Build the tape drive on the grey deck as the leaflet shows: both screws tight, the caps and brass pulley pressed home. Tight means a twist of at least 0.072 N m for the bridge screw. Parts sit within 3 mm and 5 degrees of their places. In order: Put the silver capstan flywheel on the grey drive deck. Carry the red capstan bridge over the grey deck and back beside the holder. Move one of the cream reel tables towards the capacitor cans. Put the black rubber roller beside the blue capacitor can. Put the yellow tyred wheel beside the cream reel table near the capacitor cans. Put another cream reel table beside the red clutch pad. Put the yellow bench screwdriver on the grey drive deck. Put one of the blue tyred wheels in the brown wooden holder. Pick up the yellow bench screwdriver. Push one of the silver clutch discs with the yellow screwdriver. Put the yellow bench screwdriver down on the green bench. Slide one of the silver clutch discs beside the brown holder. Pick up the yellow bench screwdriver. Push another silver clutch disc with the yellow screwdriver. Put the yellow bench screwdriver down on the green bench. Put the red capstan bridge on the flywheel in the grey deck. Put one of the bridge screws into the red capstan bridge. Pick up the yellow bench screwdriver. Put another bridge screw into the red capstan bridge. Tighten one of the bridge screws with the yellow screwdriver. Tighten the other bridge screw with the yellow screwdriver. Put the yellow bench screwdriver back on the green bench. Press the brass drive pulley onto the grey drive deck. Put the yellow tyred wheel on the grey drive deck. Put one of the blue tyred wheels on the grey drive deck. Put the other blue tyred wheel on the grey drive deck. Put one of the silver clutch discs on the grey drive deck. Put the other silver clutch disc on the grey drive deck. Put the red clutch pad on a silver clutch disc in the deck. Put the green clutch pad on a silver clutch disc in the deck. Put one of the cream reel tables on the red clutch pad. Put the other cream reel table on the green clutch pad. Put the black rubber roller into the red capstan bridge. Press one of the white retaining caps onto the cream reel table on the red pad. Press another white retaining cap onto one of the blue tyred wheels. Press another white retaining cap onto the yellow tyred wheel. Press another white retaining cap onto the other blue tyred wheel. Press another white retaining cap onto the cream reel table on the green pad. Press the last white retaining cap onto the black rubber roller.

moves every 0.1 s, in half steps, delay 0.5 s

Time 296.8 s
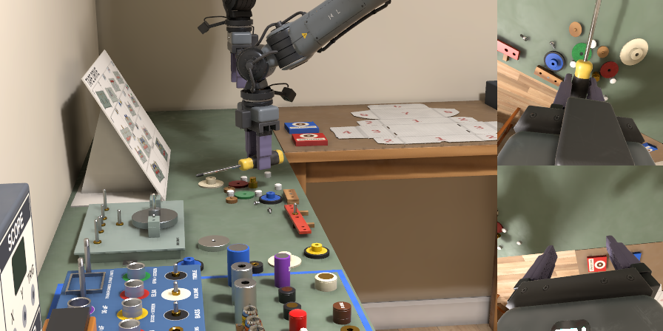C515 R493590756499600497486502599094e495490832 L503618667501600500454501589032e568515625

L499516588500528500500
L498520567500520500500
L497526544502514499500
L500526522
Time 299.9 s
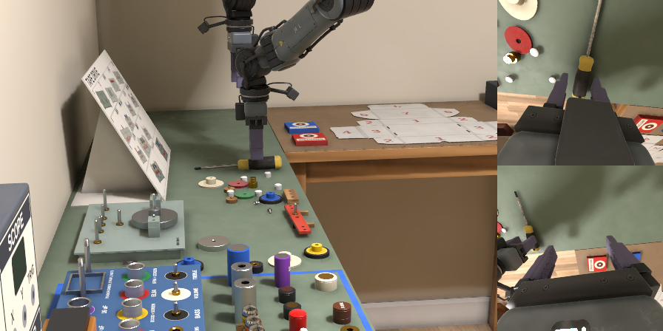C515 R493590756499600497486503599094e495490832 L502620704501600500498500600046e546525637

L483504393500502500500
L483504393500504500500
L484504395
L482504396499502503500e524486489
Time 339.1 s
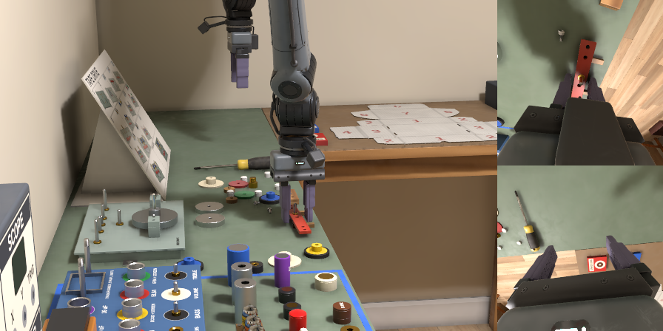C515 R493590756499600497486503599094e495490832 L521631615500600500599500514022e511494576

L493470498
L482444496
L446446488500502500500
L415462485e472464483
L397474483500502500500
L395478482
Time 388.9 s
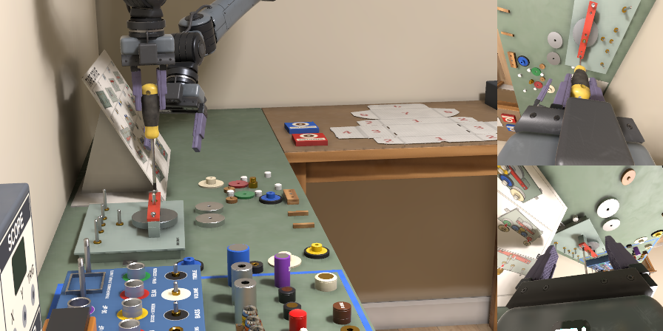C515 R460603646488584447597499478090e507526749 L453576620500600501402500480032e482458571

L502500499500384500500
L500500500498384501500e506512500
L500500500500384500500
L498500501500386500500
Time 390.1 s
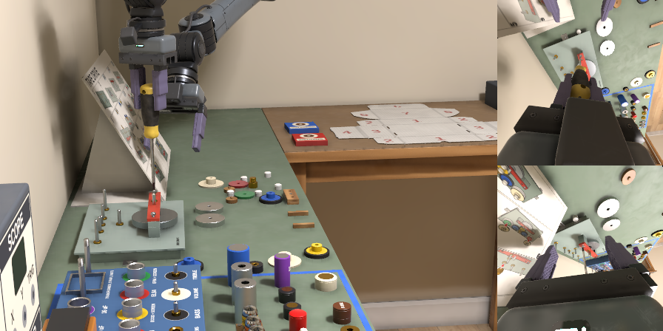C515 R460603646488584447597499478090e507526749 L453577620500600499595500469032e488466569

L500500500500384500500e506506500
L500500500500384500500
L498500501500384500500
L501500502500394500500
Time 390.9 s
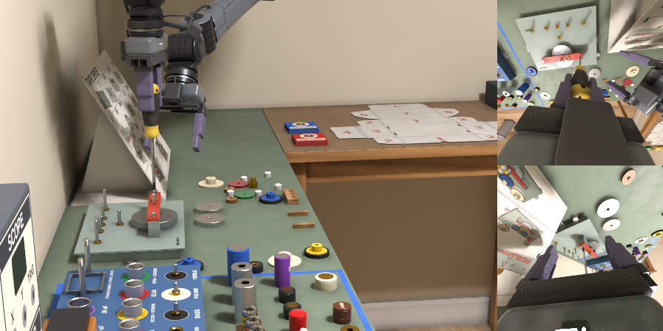C515 R460603646488584447597499478090e507526749 L453577620501600500500500600032e493471569

hold
L499504498500504500500
L499506498500514500500
L500508500500550500500e492494501
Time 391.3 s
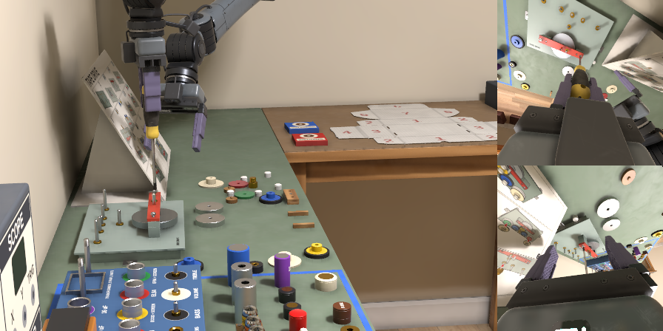C515 R460603646488584447597499478090e507526749 L454577620501600500471500596032e493473569

L499510498500588500500e487490500
L499508498500608500500e488494502
L502508499498614501500e490496502
L502508499499616503500e489494504
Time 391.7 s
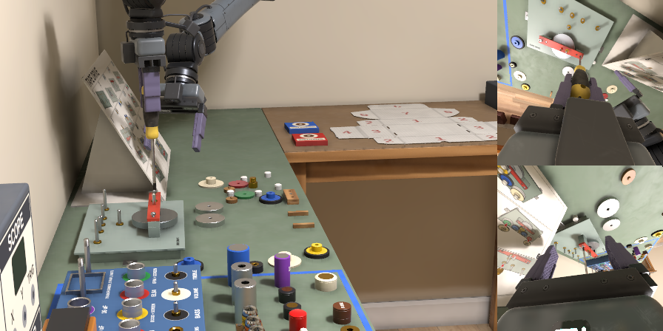C515 R460603646488584447597499478090e507526749 L453577620501600500475500597032e493473569

L502508499499616503500e489492504
L500508500499616503500
L500510500498616501500
L500510500498618501500
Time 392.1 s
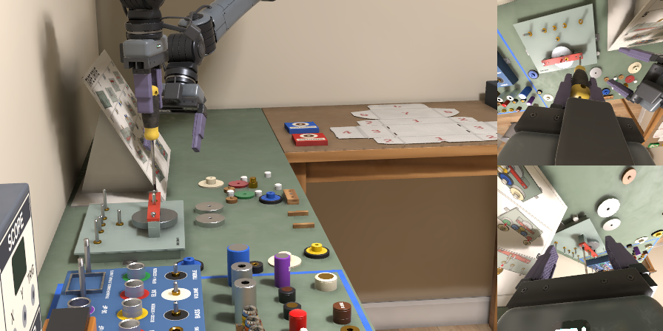C515 R459603646488584447597499478090e507526749 L453577620502600500539499592032e492471569

L500510500499618503500
L502510499499616503500e488488502
L500510500499616503500
L500510500499616503500
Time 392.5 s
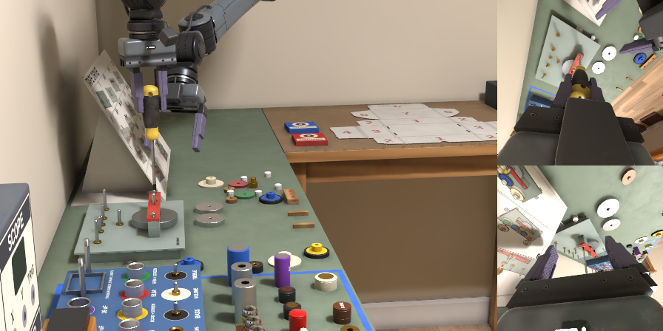C515 R460603646488584447597499478090e507526749 L453577620501600500598499517032e489468569

L500510500499616503500
L500510500501616502500
L500510500501616502500e490488502
L501510502501616502500e486486503
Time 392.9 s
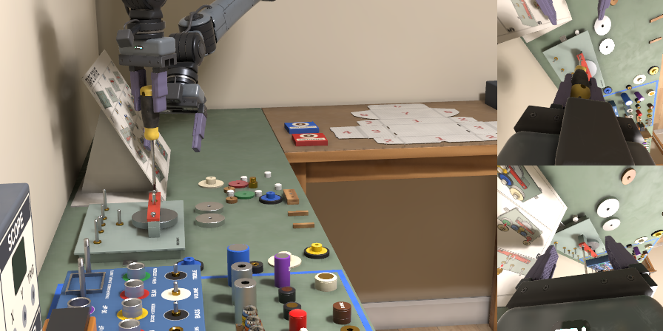C515 R460603646488584447597499478090e507526749 L453577620500600500582499443032e487466570

L501510502499616503500e486486503
L501510502499616503500
L501510502501616502500
L502510499501616502500
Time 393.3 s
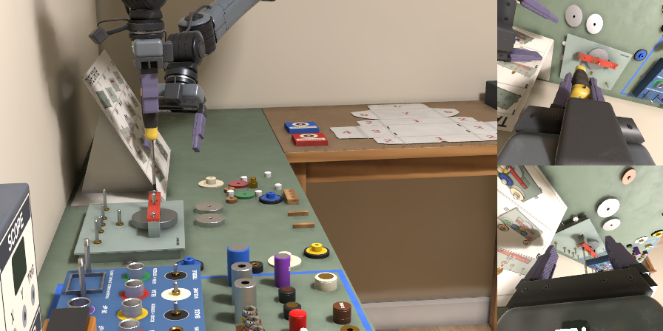C515 R460603646488584447597499478090e507526749 L453577620500600500507500400032e486464570

L503510501501608502500
L503510501501568502500
hold
hold
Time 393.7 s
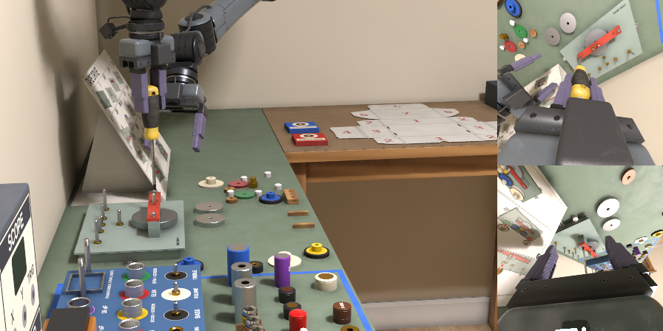C515 R459603646488584447597499478090e507526749 L453577620500600501420501440032e482460571

hold
L501502502
L501494502500492500500
L500494500500450500500
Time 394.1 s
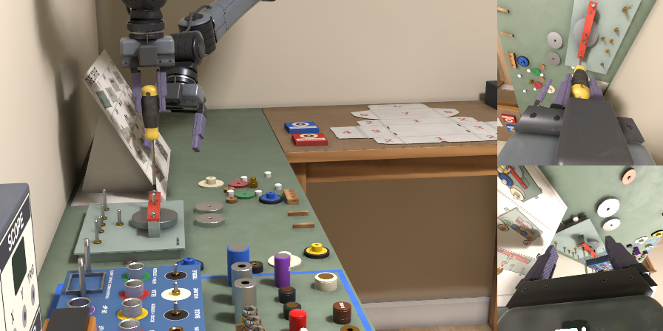C515 R460603646488584447597499478090e507526749 L453577620500600501401500487032e481458571

L500498500500406500500
L500500500500388500500
L498500501500386500500
L500500500500386500500
L500500500500386500500e506510500
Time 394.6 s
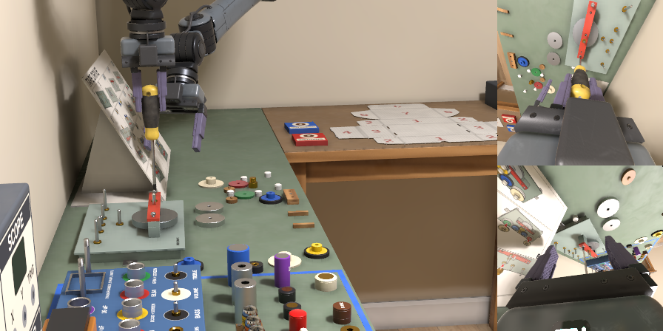C515 R460603646488584447597499478090e507526749 L453577620500600501401500485032e481458571

L499500498500384500500
L497500499498384501500
L500500500500386500500
L500500500500384500500
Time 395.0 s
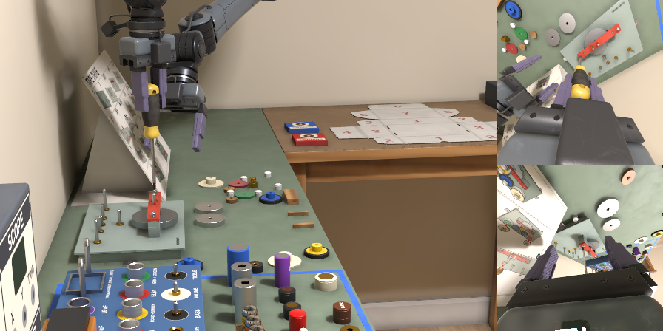C515 R460603646488584447597499478090e507526749 L453577620499600501451500413032e485462570

L501500497500384500500e504508500
L500500500500386500500
L500500500500386500500
L500500500500386500500
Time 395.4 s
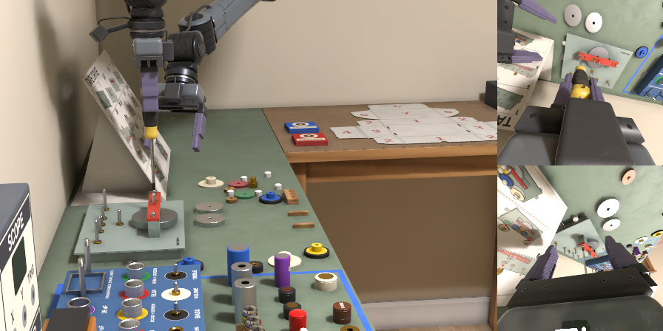C515 R460603646488584447597499478090e507526749 L453577620499600500526500403032e487464569

L500500500500384500500e504508500
L500500500500384500500
L500500500500384500500
L502500499500384500500
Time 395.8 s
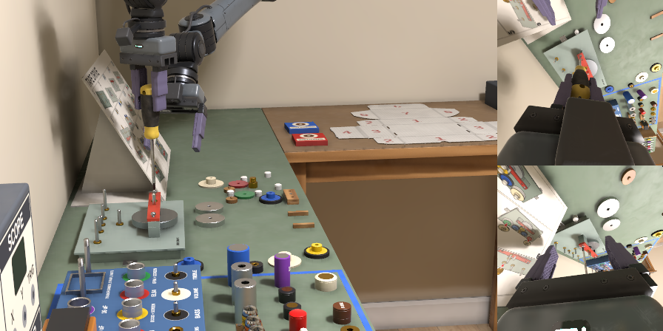C515 R460603646488584447597499478090e507526749 L453577620500600499591500459032e488466569

L500500500500386500500
L500498500500386500500e506504500
L500498500500384500500
L500500500500392500500
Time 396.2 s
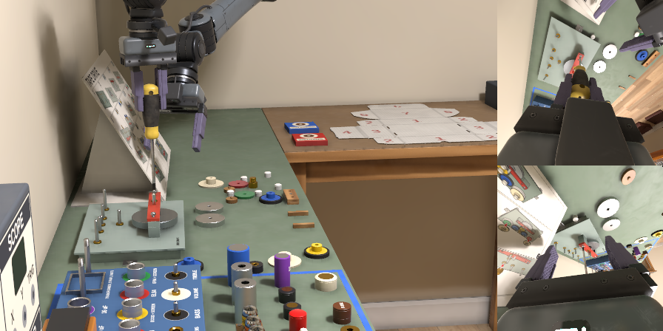C515 R460603646488584447597499478090e507526749 L453577620500600499584500554032e491469569

L501502502500434500500
L500500500500478500500
hold
hold
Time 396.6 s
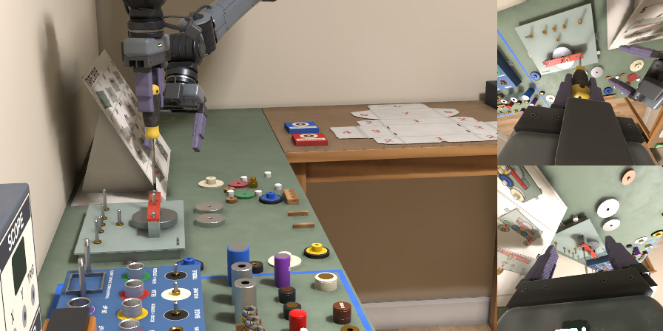C515 R460603646488584447597499478090e507526749 L454577620501600500522500598032e492471569

L500502500500502500500
L500506500500512500500
L500508500500550500500
L502510499500590500500e486494503
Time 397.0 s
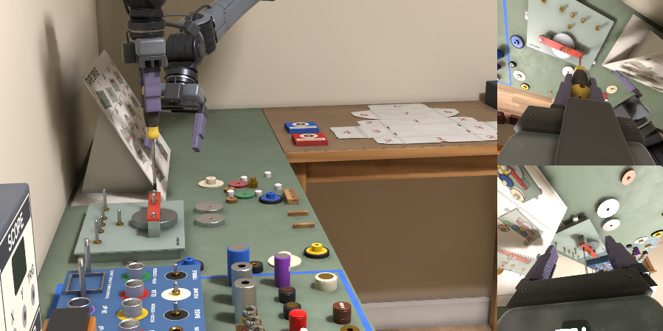C515 R460603646488584447597499478090e507526749 L454577620501600500471500596032e494472569

L502512499498610501500e484492504
L502510499498614501500e488494502
L502510499498616501500e490494502
L502510499498616501500e490494502
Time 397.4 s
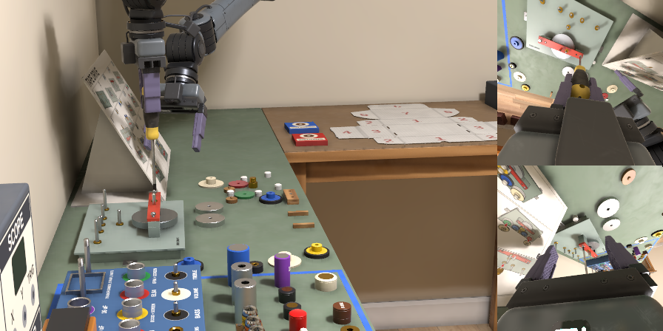C515 R460603646488584447597499478090e507526749 L453577620501600501474500597032e494472569

L502510499498616501500e491496504
L500510500498616501500e490494502
L500510500499616503500e490492502
L502510499499616503500e490490502
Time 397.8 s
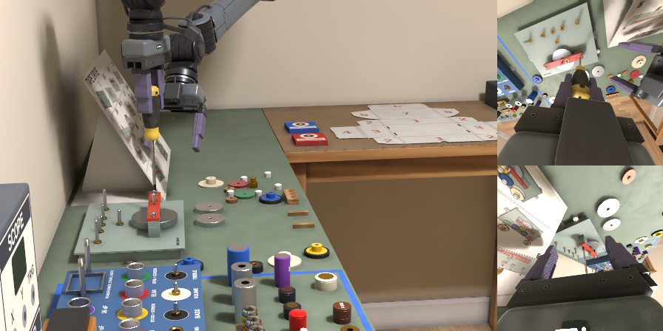C515 R459603646488584447597499478090e507526749 L453578620501600500558499581032e491470569

L500510500499616503500
L500510500499618503500
L500510500499616503500
L500510500499616503500e490490502
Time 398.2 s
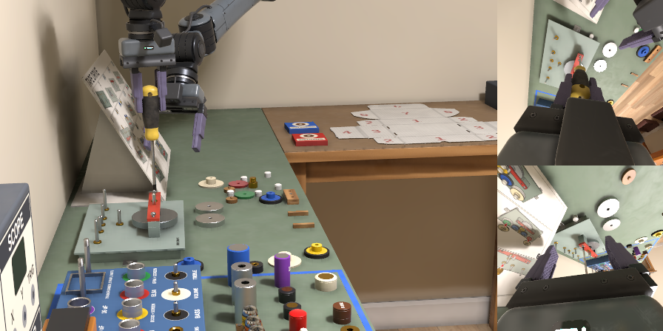C515 R459603646488584447597499478090e507526749 L453578620501600500600499506032e488467569

L500510500499616503500e488488502
L500510500501616502500e489490504
L501510502501618502500e489490504
L501510502501616502500e489490504
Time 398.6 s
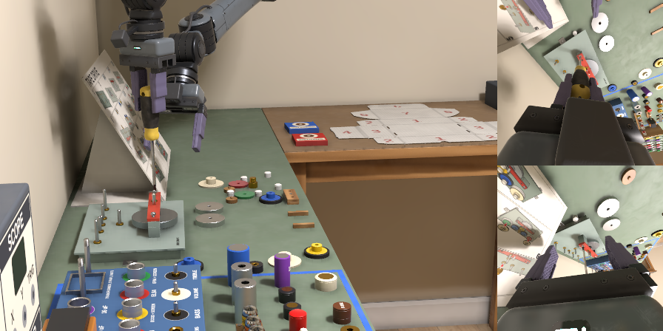C515 R460603646488584447597499478090e507526749 L453578620500600500567500426032e487465570

L503510501501616502500e489490504
L503510501501616502500e489490504
L503510501501618502500e489490504
L503510501501608502500e497502503
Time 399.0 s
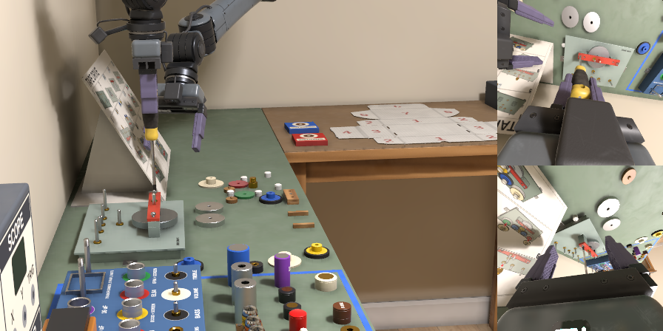C515 R460603646488584447597499478090e507526749 L453578620500600500497500400032e485463570

L503510501500568500500e506510498
Le501510502
hold
hold
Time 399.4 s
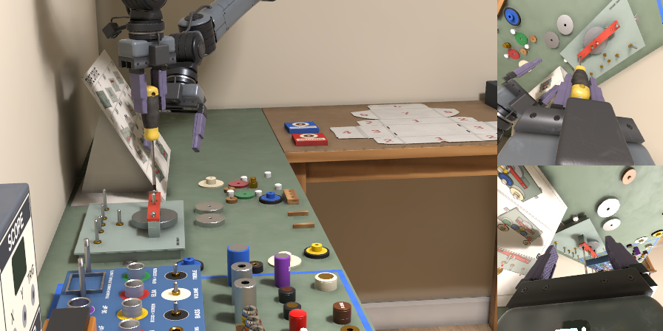C515 R459603646488584447597499478090e507526749 L453578620500600501420501439032e482459571

L503502501
L503496501500490500500
L500494500500450500500
L500496500500408500500
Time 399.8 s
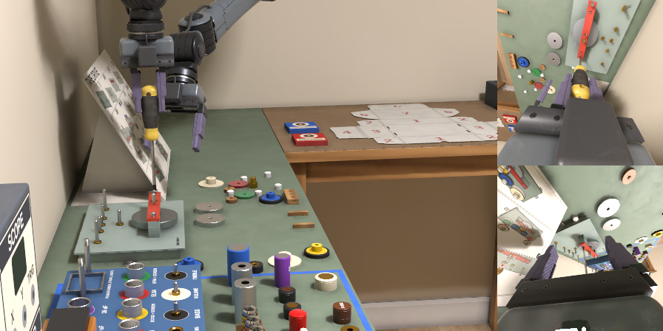C515 R459603646488584447597499478090e507526749 L453578620500600501401501487032e482459571

L500500500500388500500
L500502500500386500500
L499500498500386500500e508510499
L499500498500384500500
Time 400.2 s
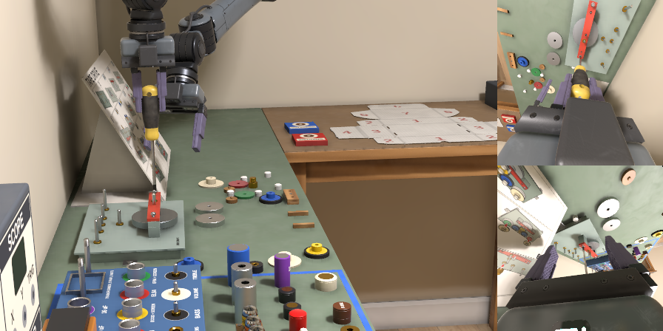C515 R460603646488584447597499478090e507526749 L453577620500600501402500479032e483460570

L499500498500384500500
L500500500498386501500
L500500500498386501500e503508501
L498500501500384500500
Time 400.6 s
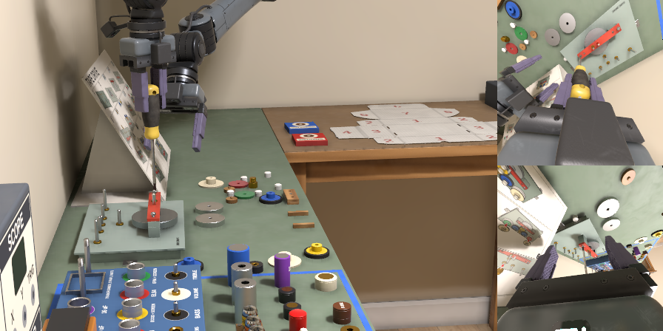C515 R460603646488584447597499478090e507526749 L453577620500600501451500413032e486463569

L499500498500384500500
L502500499500386500500
L500500500500384500500
L500500500500384500500e506506498
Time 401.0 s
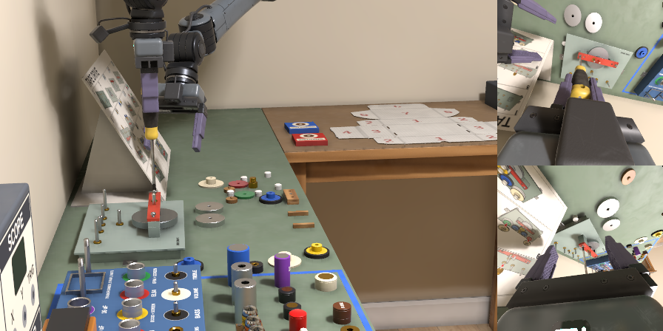C515 R460603646488584447597499478090e507526749 L453577620499600500526500403032e488465569

L500500500500386500500
L500500500500386500500
L502500499500386500500
L500500500500384500500e506506500
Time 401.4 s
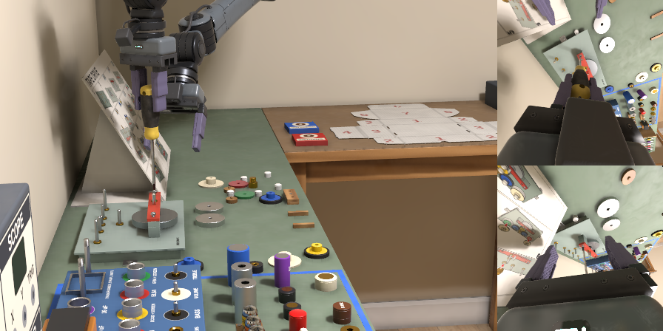C515 R460603646488584447597499478090e507526749 L453577620500600499591500459032e489467569

L500500500500384500500
L500500500500384500500
L502500499500386500500
L500500500500394500500
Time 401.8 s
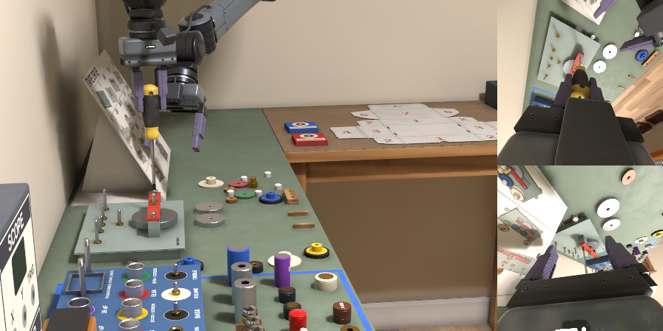C515 R460603646488584447597499478090e507526749 L453577620501600499589500545032e491470569

L501500502500434500500e500502500
L501500502500476500500
L500498500
hold
